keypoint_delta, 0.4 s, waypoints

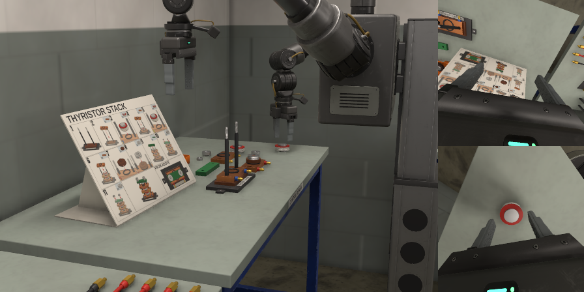R 240 430 2079, 0 100 0, 52 0 -85, 70. L -95 159 1365, 0 100 0, -32 0 -95, 110. Base. Camera 487, 0 22 98, 100 0 0

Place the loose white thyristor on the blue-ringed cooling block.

R497539498 L500500500 B500500500
